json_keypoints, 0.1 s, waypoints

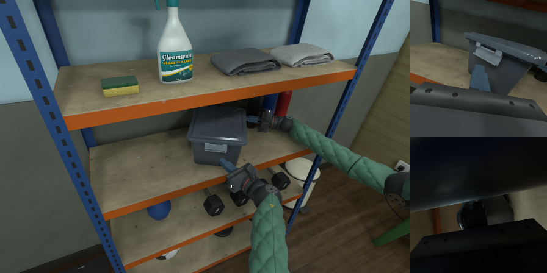R 691 -745 86, 98 21 5, 5 1 -100, 0. L 697 -377 96, 85 -52 0, -52 -85 0, 0. Camera 561 212 638, 27 -77 -58, -93 -35 3
{"right": {"points": [573.7, -769.7, 80.0, 690.5, -745.2, 96.2, 691.5, -745.0, 76.2]}, "left": {"points": [594.6, -314.9, 95.6, 692.0, -385.8, 95.6, 702.4, -368.7, 95.6]}}

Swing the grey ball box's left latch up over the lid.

{"right": {"points": [588.6, -762.2, 80.5, 705.3, -737.0, 96.3, 706.2, -736.8, 76.2]}, "left": {"points": [595.5, -320.1, 91.6, 692.5, -391.5, 91.4, 703.5, -373.3, 91.5]}}
